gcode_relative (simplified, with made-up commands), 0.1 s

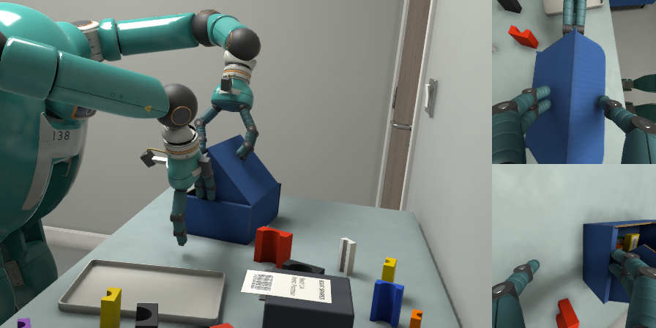R 505 -173 60, 4 45 -89, 1 89 45, 106, tips 0 -61 145, 12 63 146, -12 62 146. L 499 -6 157, 1 -42 -91, -100 2 -2, 70, tips 0 45 145, 12 -43 146, -12 -43 147. Base. Camera 851 -1198 393, -24 95 -21, 96 26 9

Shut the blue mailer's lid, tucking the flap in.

T1 G91 G1 X0.0 Y0.0 Z0.0 A0.0 B0.0 C0.0 S91.2
T1 M100 (index) 0.0 -1.2 0.1
T2 G91 G1 X2.4 Y-0.8 Z-5.9 A0.0 B-1.8 C-0.3 S69.7
